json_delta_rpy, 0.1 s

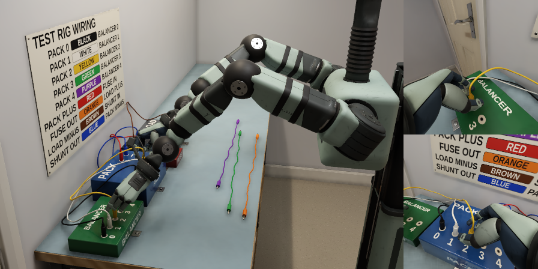R 648 83 116, 7 60 -80, 100 -8 2, 13, tips 13 22 104, 12 58 106, 6 37 62, -8 34 55. L 663 299 81, 60 -6 -79, -9 -100 1, 13, tips 13 -21 105, 13 -57 105, 5 -37 62, -9 -34 55. Base. Camera 265 1152 678, 17 -90 -40, -98 -19 1

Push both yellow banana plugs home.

{"right": {"position": {"x": 0.0, "y": 4.6, "z": 0.5}, "rotation": {"roll": -3.3, "pitch": 0.3, "yaw": 0.0}}, "left": {"position": {"x": 4.2, "y": -0.8, "z": 0.4}, "rotation": {"roll": 0.4, "pitch": 3.3, "yaw": -0.2}, "grip": 0.17}}
